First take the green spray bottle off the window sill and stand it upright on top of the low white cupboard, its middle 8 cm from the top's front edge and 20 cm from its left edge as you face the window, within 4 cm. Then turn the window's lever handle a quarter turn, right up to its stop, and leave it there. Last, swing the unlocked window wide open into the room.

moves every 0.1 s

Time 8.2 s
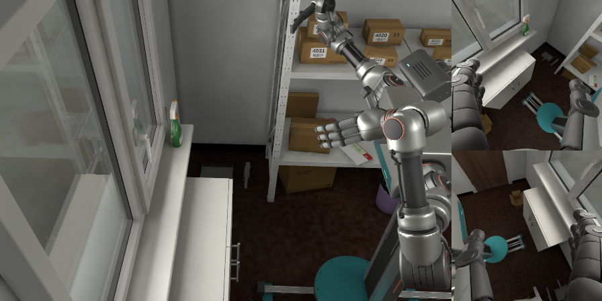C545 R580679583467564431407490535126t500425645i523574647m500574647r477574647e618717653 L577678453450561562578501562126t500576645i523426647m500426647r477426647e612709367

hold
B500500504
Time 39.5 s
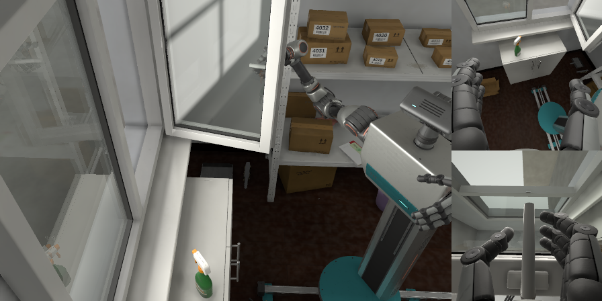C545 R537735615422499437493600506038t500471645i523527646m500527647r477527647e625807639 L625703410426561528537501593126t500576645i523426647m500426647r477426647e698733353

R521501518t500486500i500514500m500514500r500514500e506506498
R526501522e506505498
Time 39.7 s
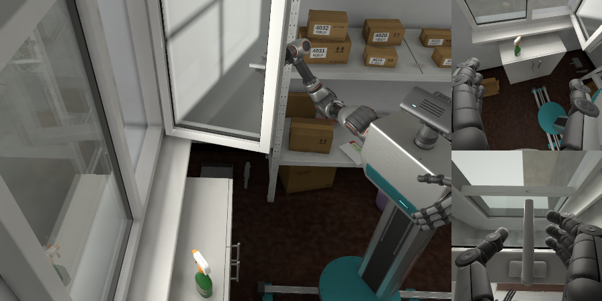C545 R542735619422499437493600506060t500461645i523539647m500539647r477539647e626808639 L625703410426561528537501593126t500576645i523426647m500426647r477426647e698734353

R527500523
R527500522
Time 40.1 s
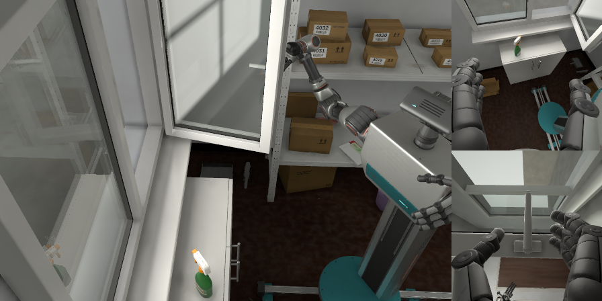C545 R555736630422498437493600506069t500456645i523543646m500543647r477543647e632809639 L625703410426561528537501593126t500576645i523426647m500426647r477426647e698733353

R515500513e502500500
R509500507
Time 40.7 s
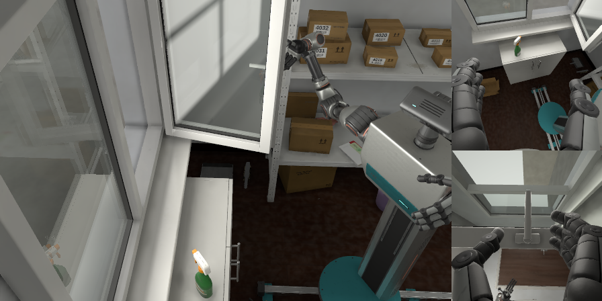C545 R559736633422499437493600506069t500456645i523543646m500543647r477543647e632809639 L625703410426561528537501593126t500576645i523426647m500426647r477426647e698733353

hold
hold
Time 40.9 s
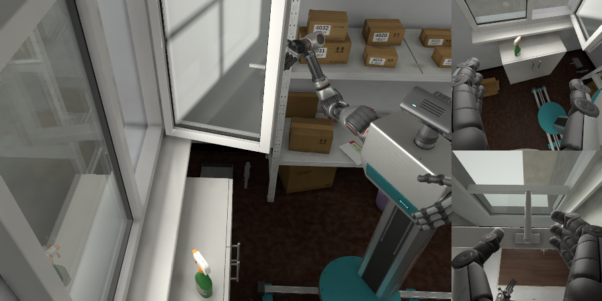C545 R559736633422499437493600506069t500456645i523543646m500543647r477543647e632809639 L625703410426561528537501593126t500576645i523426647m500426647r477426647e698733353

hold
hold
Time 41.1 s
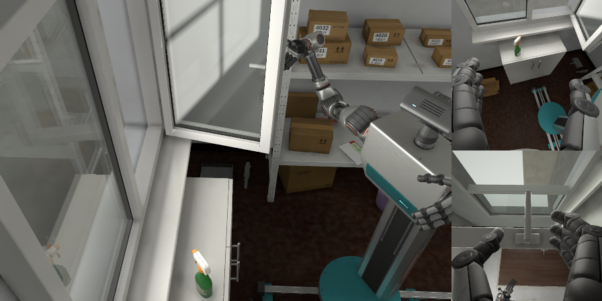C545 R559736633422499437493600506069t500456645i523543646m500543647r477543647e632809639 L625703410426561528537501593126t500576645i523426647m500426647r477426647e698733353

hold
hold
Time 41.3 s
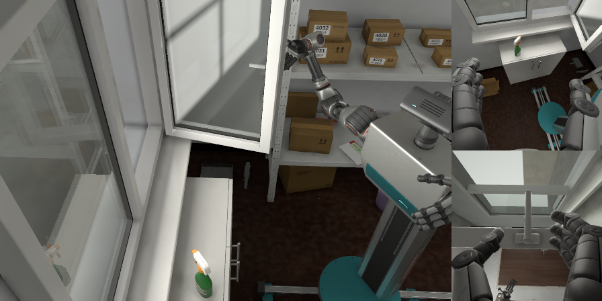C545 R559736633422499437493600506069t500456645i523543646m500543647r477543647e632809639 L625703410426561528537501593126t500576645i523426647m500426647r477426647e698733353

done
